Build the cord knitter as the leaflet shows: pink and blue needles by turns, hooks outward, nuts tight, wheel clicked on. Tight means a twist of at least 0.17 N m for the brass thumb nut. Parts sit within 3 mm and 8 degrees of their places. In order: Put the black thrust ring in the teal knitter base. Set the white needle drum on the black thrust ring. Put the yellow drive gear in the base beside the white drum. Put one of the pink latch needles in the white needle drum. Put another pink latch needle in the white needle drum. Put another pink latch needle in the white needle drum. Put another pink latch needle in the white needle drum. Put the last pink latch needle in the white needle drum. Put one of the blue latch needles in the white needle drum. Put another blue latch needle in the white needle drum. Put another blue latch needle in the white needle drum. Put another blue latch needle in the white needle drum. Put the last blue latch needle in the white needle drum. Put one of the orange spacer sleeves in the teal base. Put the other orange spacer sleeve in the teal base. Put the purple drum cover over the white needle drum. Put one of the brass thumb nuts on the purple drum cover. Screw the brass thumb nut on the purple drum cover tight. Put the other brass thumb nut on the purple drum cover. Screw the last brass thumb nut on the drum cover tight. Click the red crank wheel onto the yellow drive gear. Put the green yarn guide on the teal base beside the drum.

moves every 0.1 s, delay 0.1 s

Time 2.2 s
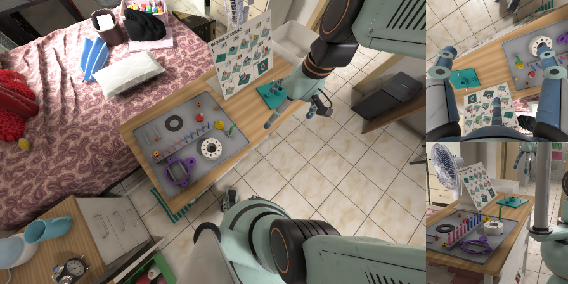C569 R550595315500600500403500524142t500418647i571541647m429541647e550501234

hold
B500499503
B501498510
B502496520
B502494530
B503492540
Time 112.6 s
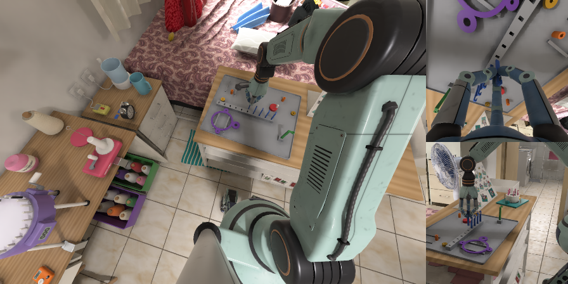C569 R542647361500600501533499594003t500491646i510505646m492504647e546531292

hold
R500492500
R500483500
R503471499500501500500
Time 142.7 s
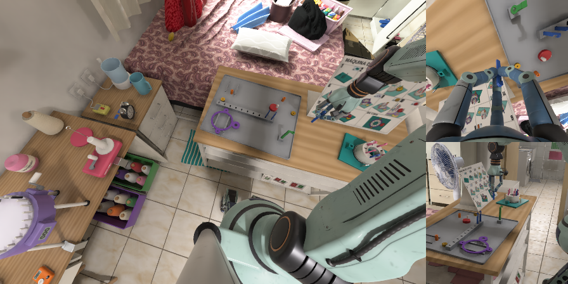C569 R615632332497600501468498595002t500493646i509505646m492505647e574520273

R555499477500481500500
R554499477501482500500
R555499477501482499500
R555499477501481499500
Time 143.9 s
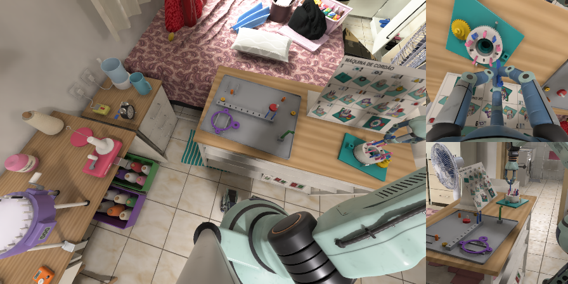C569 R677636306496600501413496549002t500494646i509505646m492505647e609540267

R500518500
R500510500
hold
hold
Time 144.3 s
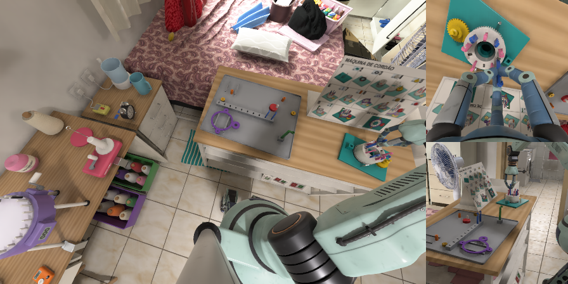C569 R678643306496600500413497548002t500494646i509505646m492505647e611543268

hold
R499499498502498500500
R498499496504496499500
R499501496503497499500
R499504498502498499500
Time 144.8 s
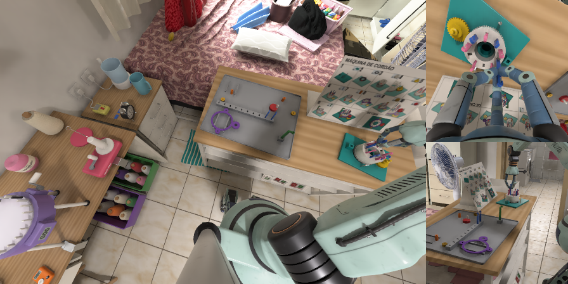C569 R677643305497600503411496546002t500494646i509505646m492505647e610542267

R499507499
R500507500500500500500
hold
hold
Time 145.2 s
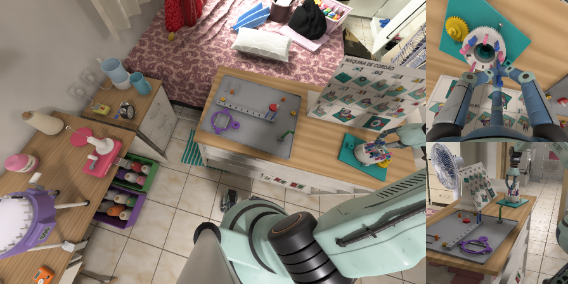C569 R677645305498600505410496544002t500494646i509505646m492505647e611542266

hold
R500506500t500502499i494498497m507498496
R500512500
R500517500
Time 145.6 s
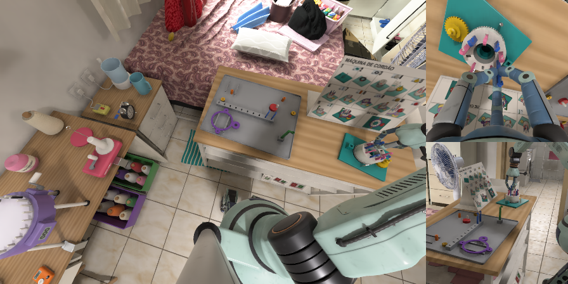C569 R677646305498600505410496544002t500494646i509505646m492505647e611542267

R500519500
R500517500
R500512500i495499498m505498498
Rt500501499i498499499m502499499
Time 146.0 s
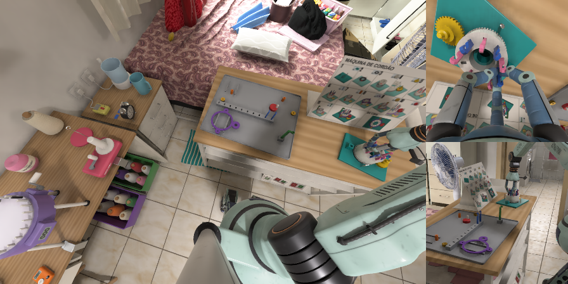C569 R677654305497600504410496544002t500493646i509505646m492505646e613546268

Rt500499500i501501500m499501500
R500500500t500497500i503502500m497502500
Rt500495500i504503500m496503500
Rt500493500i505503500m495503500
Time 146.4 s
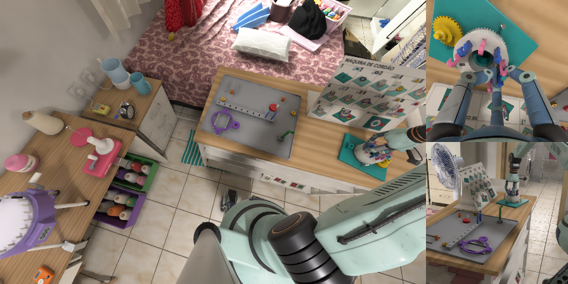C569 R677655305498600505410496544005t500492646i510506646m490506647e613546268

Ri502501500m498501500
Rm499500500
hold
hold
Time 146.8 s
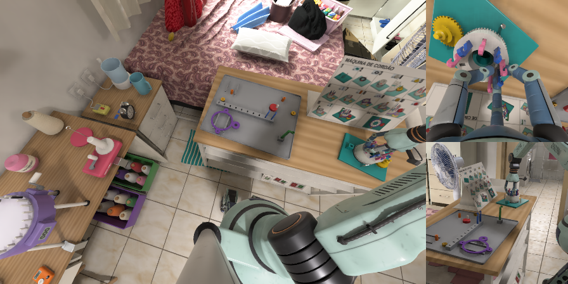C569 R677655305498600505410496544015t500486646i514508646m487508647e613546268

R500493500t500499500
R500484500
R500474500
R498469501
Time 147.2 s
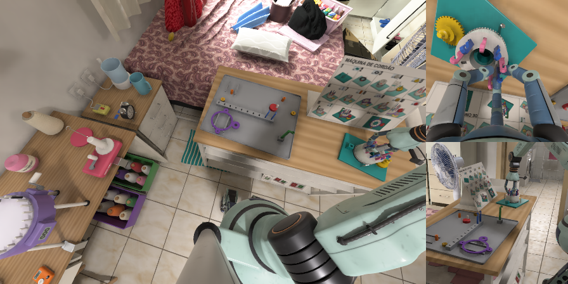C569 R677652305498600505410496544015t500485646i513508646m486508647e612545267

R490472504500504500500
R479479509499508501500t500498500i502501500m498501500
R464489516499513501500
R453497522499518501500
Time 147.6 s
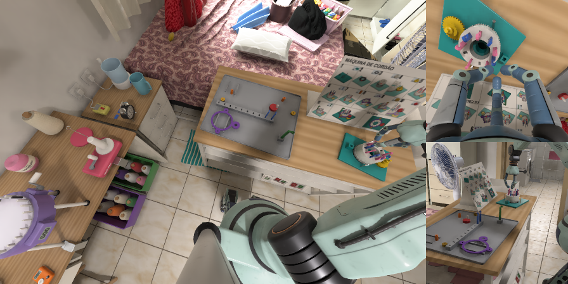C569 R672641307498600505413496550016t500484646i514508646m486508647e607537267

R446500524499520501500
R444500525498521501500
R444500525498521501500
R444501525499521501500
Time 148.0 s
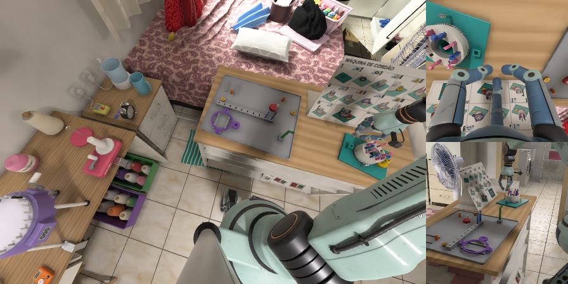C569 R650640316499600503431497572019t500482646i515509646m485509647e594529270

R444501525499521501500
R444501525499522501500
R444501525499522501500
R444500525500521501500
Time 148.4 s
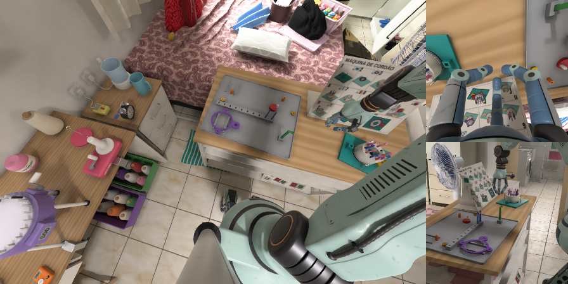C569 R626640327499600502457498590020t500482646i515509646m485509647e582524274

R444501525500521501500
R444501525499521501500
R444501525499521501500
R445501525499522500500
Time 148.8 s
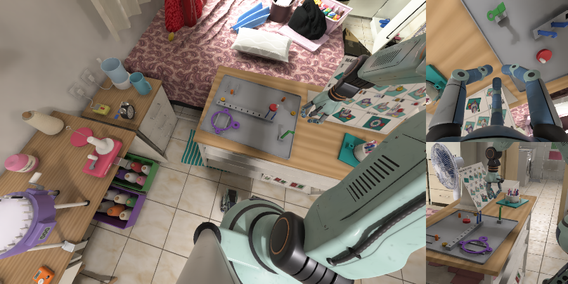C569 R601641338500600501488499599020t500482646i515509646m485509647e571522277

R444501525499522500500
R447501524500520501500
R454504521500518501500
R463508517500514501500
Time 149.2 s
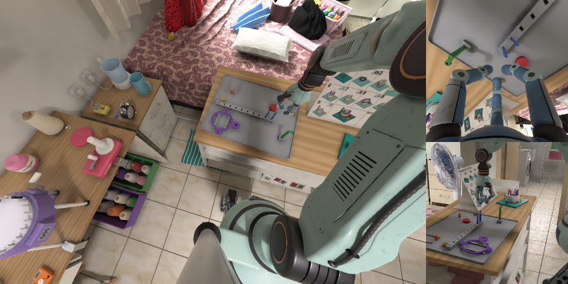C569 R577641348500600500519500598020t500482646i515509646m485509647e561523282

R479513510500508500500
R491515504500504500500
R498510501
hold
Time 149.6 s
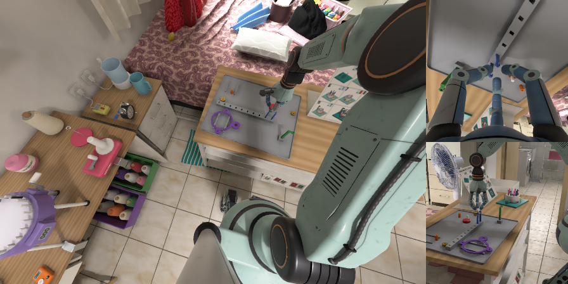C569 R566646353501600500533500594020t500482646i515509646m485509647e557527287

hold
hold
R500506499
R500512499
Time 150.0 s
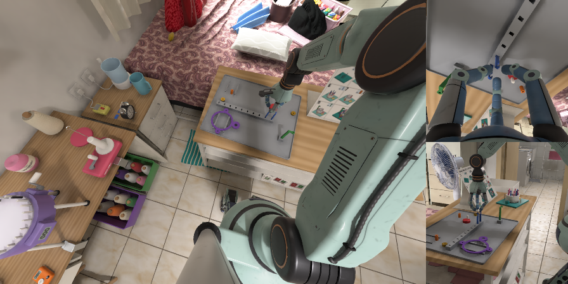C569 R566647353500600500533500594020t500482646i515509646m485509647e557527287

R500520499
R500525500
R500522500
R500515500
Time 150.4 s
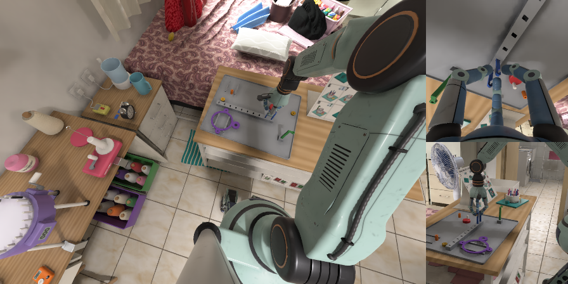C569 R566655352500600500533500594020t500482646i515509646m485509647e558531291

R500507499501500500500
hold
R500500500
Rt500504500i496498500m504498500
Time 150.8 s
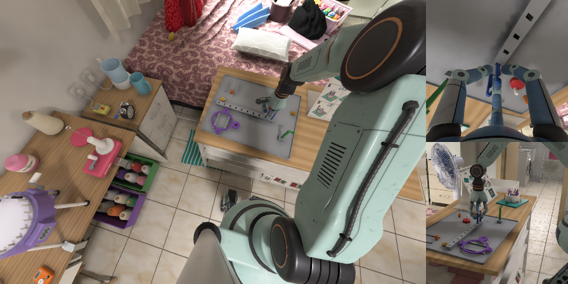C569 R566659352500600500533500594020t500482646i515509646m485509647e558533293

hold
Rt500504500i496498500m504498500
Rt500504500i496497500m505497500
Rt500504500i496497500
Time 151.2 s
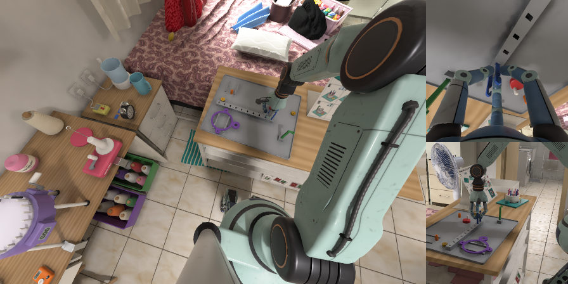C569 R566659352500600501533499594012t500486646i512507646m488507647e558533293

Rt500504500i496497500m505497500
Rt500504500i498499500m503498500
Rt500501499i497498498m504498498
R500499500t500503498i493497496m507496496
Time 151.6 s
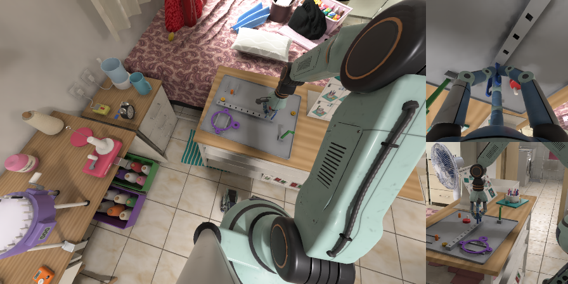C569 R566659352500600501533499594005t500490647i510505647m491505648e558533293

R500495500
R500488500i494498497m506498496
R500480500
R500475500
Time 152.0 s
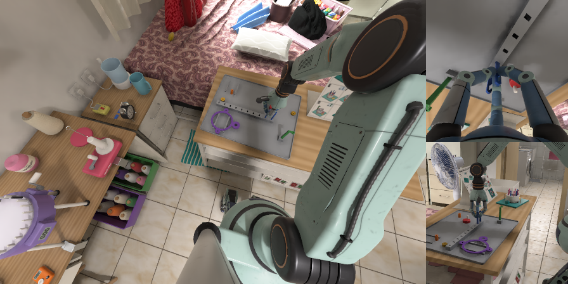C569 R566656352500600501533499594004t500490646i509505646m492504647e558532291

R500477500
R500483500
R500492500
hold
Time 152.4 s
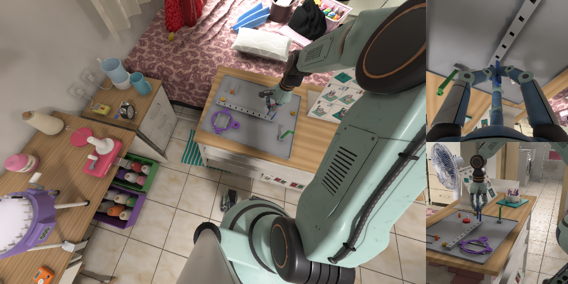C569 R566647352500600501533499594004t500490646i509505646m492504646e557527287

R500500500
hold
R500499500
R500492500
R500483500
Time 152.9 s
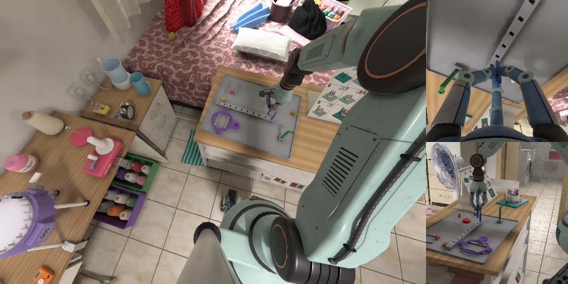C569 R566646352500600501533499594004t500490646i509505646m492504646e557527287

R504471498
R511464496500499501500
R526470491
R541483485499498500500
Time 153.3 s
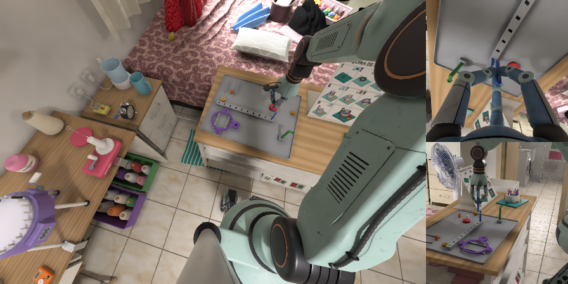C569 R568635351500600501532499595004t500490646i509505646m492504646e557522281

R553493481499497500500
R560498478
R563500477500498500500
R562501477500497500500
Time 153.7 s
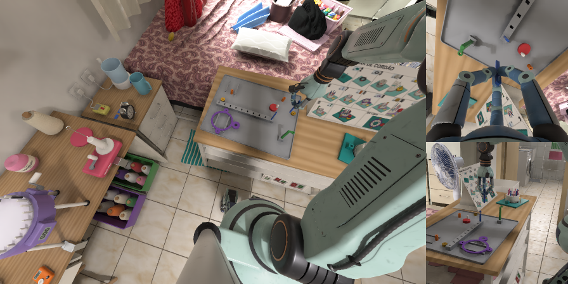C569 R590630344499600500530500596004t500490646i509505646m492504646e565520276

R562501477499497500500
R563501477499497500500
R562501477500497500500
R562501477500497500500m506499498
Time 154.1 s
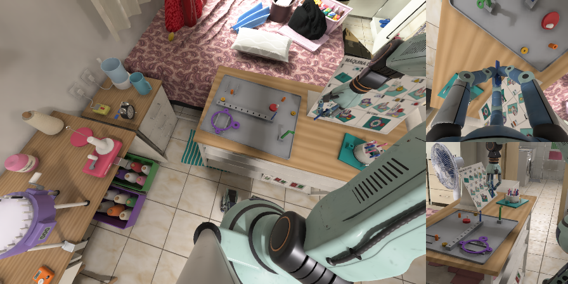C569 R617630334498600500525501597003t500491646i509505646m492504646e576522274

R562500477
R563501478500498499500
R562501478500497499500
R562501477499497500500
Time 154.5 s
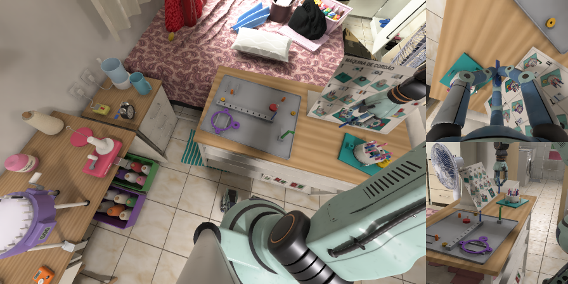C569 R644631325497600500522501598004t500491646i509505646m492505647e590528272

R563500477499497500500
R561501478500497499500
R556503479500498499500
R547506483500498500500
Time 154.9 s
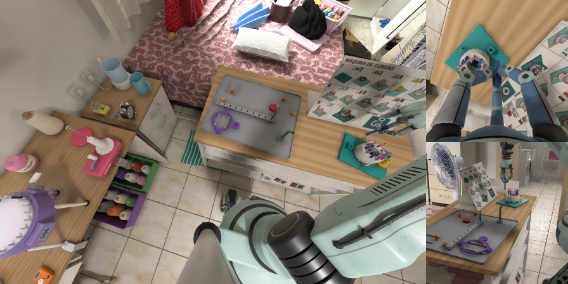C569 R671631315496600499517501599003t500491646i509505646m492505647e605539270

R530517489
R516527495
R505526499
R501520500
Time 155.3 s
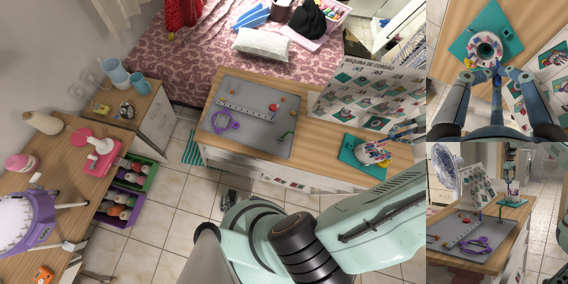C569 R685637310496600499515502599003t500491646i509505646m492505647e615551269

R499511500
hold
Ri494498497
hold
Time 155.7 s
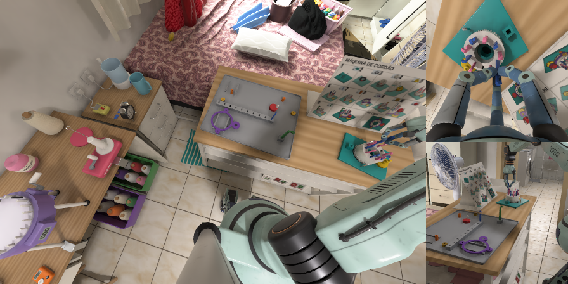C569 R686643310496600499515502599003t500491646i509505646m492505647e616553270

R500500500500500499500m506498497
R500499500501500497500
R500499500502500496500
R500502499502500497500
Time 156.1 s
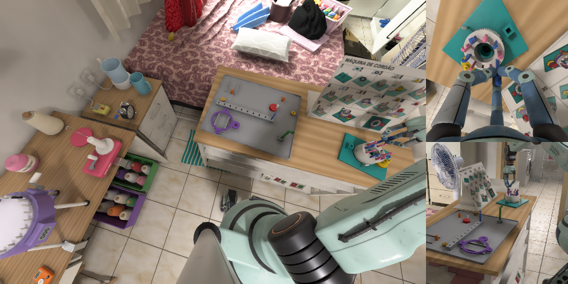C569 R686643310499600500515500599003t500491646i509505646m492505647e615551269

R500505499
R500506500
R500506500
R500504500
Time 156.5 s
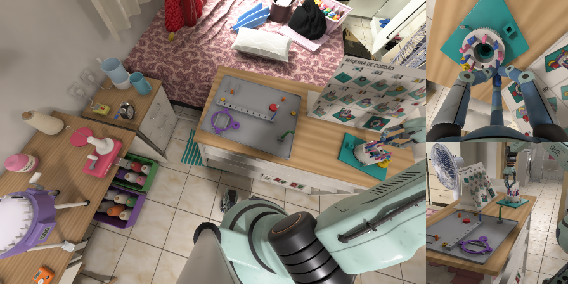C569 R686645310501600501515498599003t500491646i509505646m492505647e615550269

hold
hold
hold
R500506500
R500512500
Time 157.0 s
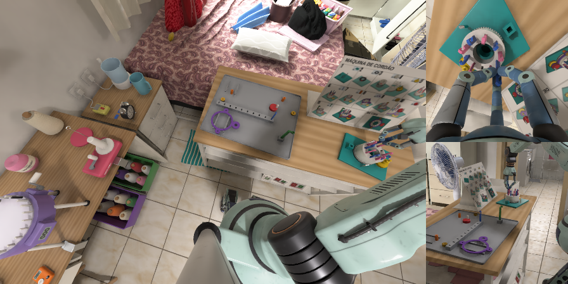C569 R686646310501600501515498599003t500491646i509505646m492505647e615550269

R500517500i493498497
R500519500m507499497
R500517500
R500511500t500501499i495499497m505499497
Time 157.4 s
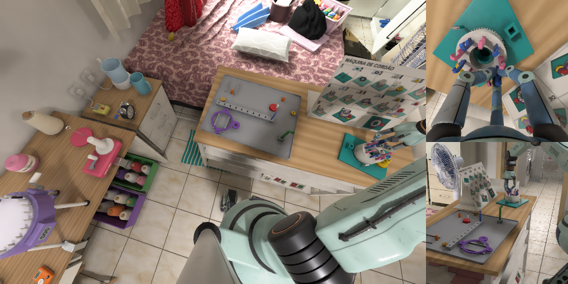C569 R686653310501600501515499599003t500491646i509505646m492505647e616553270

R500506500t500501500i498499499m502499499
Rt500499500i501500500m499500500
Rt500497500i503502500m497502500
Rt500495500i504502500m496502500
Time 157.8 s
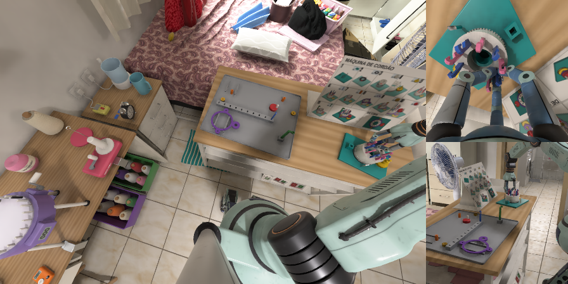C569 R686655310501600501515498599005t500490646i510505647m491505647e617555271

Rt500497500i503502500m497502500
Rt500498500m497502500
Rt500499500
Rt500498501m499501500
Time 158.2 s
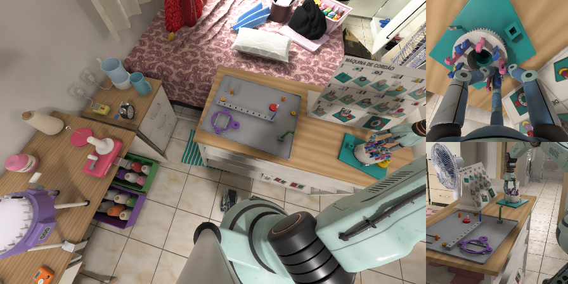C569 R686655310501600501515498599013t500486646i513507647m487507647e617555270

hold
hold
R500492500
R500483500
R500474500
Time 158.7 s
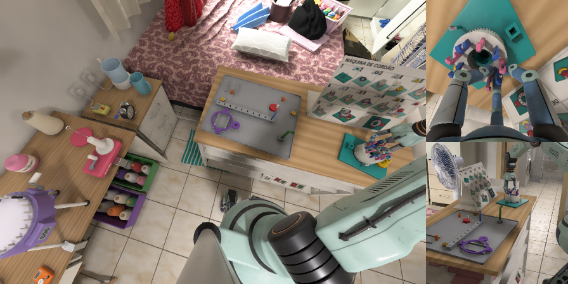C569 R686654310501600501515498599015t500485647i513507647m487508647e617554270

R497469501
R488472505
R475480509500501500500t500497500i502502500m498501500
R458490515500502500500
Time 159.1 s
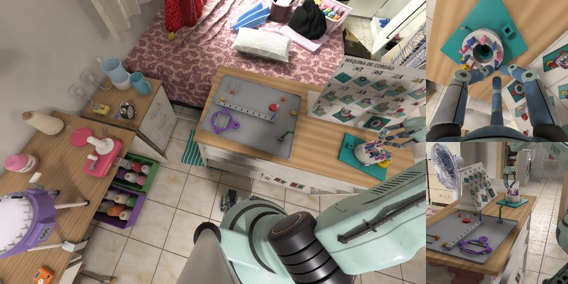C569 R684642311501600502516498599015t500485647i513507647m487508647e613547269

R445497520500503500500t500498500
R439500523499503501500
R437501523499503501500
R436501523
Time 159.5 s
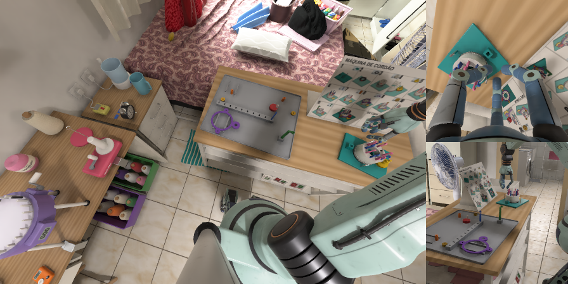C569 R662640318501600501519498598020t500482647i515509647m485509647e600535272

R437501523500503501500
R437501523500503501500
R437501523500503501500
R437501524500503501500
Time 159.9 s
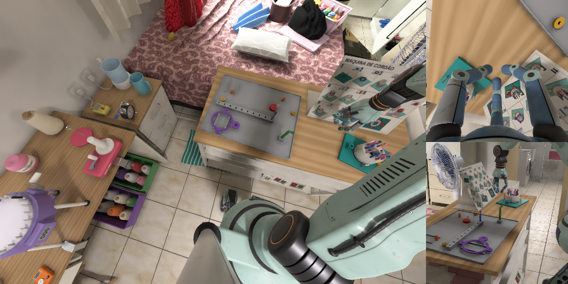C569 R634640328501600501523499597020t500482647i515509647m485509647e586527275

R437501523500503501500
R437501523499503501500
R437501524499503501500
R437502524500503501500
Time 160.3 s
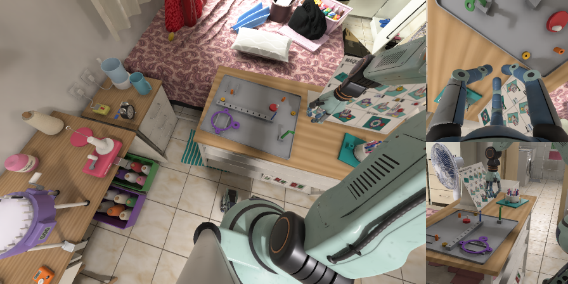C569 R607641338502600500528499596020t500482647i515509647m485509647e573524278

R439502523500503501500
R446504520
R458508515500502501500
R475513509
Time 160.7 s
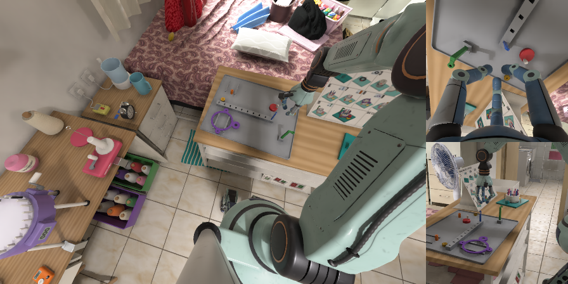C569 R581642347501600500532500595020t500482647i515509647m485509647e563524282

R490515504
R498510501
R500504500
hold
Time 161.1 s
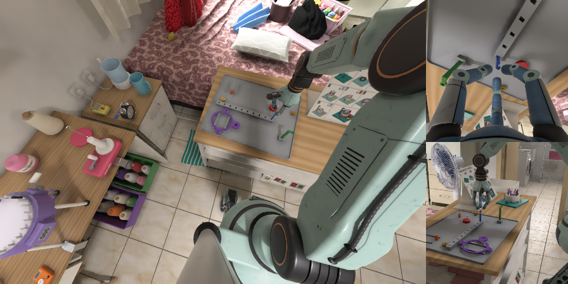C569 R574647349501600500533500594020t500482647i515509647m485509647e560527286

hold
R501505501501500501500
R501511501
R500519500
